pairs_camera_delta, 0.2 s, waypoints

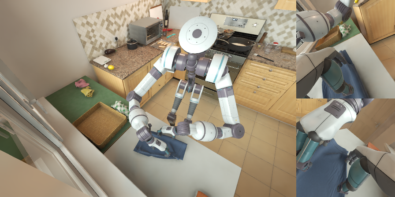R 94 411 1049, 4 70 72, 91 27 -31, 86, tips 21 5 154, 30 112 155, 6 111 155. L 157 317 1127, 4 70 72, 91 27 -31, 86, tips 21 -5 153, 30 -111 155, 6 -111 155. Base. Camera 1859, -4 -70 -71

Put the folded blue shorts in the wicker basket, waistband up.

R: position x=+6 y=+6 z=+6 rotation rx=-0.2 ry=-0.1 rz=-0.2 grip=-1 thumb thumb_x=+0 thumb_y=+0 thumb_z=+0 index index_x=+0 index_y=+0 index_z=-1 middle middle_x=+0 middle_y=+1 middle_z=+0 | L: position x=+0 y=+3 z=+13 rotation rx=-0.7 ry=-0.4 rz=+0.0 thumb thumb_x=+0 thumb_y=+0 thumb_z=+0 index index_x=+0 index_y=+0 index_z=+0 middle middle_x=+0 middle_y=+0 middle_z=+0 | base forward=+0 left=+0 turn_left=+0.0
